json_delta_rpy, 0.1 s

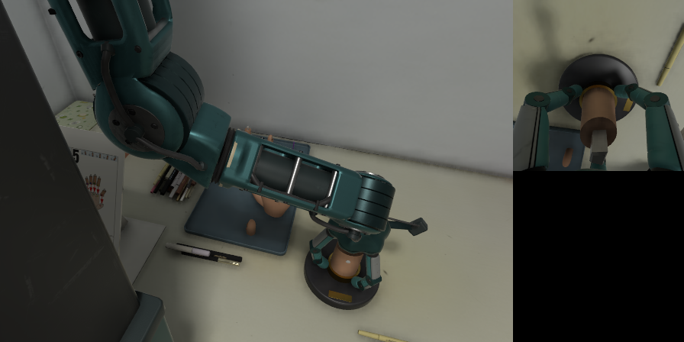R 196 -296 37, 1 0 -100, -95 31 -1, 56, tips 0 -37 152, 31 18 152, -31 18 152. Base. Camera -163 -214 553, 72 19 -67, 28 -96 3

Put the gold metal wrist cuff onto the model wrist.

{"arm": {"position": {"x": -0.2, "y": 0.1, "z": 6.8}, "grip": 0.39, "thumb": {"thumb_x": 0.0, "thumb_y": -1.2, "thumb_z": 0.1}, "index": {"index_x": 1.7, "index_y": 1.7, "index_z": 0.2}, "middle": {"middle_x": -1.6, "middle_y": 1.1, "middle_z": 0.2}}}
